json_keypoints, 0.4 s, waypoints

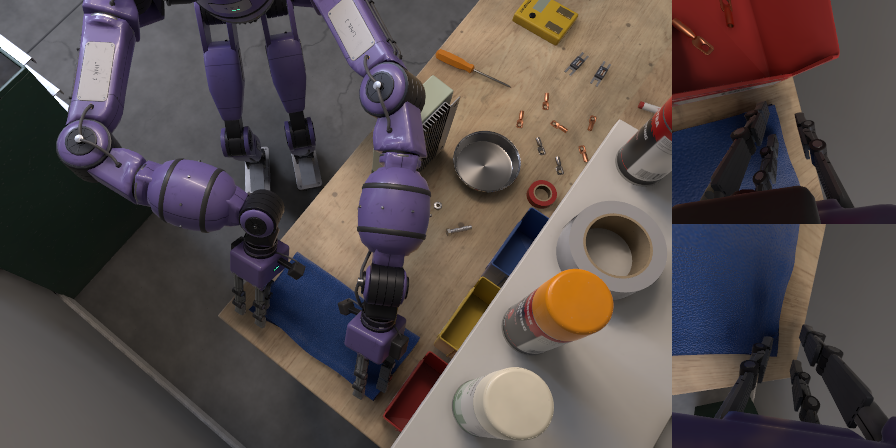R 739 -15 945, 49 -21 -84, 60 -63 50, 33. L 921 185 955, 59 -21 -78, 54 -62 57, 33. Camera 991 151 2139, -32 1 -95, 13 99 -3
{"right": {"points": [679.6, 9.8, 1046.8, 723.0, 1.8, 932.1, 754.6, -31.5, 958.6]}, "left": {"points": [850.0, 209.4, 1048.4, 934.9, 168.2, 969.6, 906.2, 201.0, 939.4]}}

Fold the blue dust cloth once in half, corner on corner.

{"right": {"points": [680.3, 6.4, 1046.7, 723.9, -1.7, 932.1, 755.4, -35.0, 958.7]}, "left": {"points": [849.7, 209.9, 1054.4, 935.6, 167.9, 976.6, 905.3, 202.6, 944.7]}}
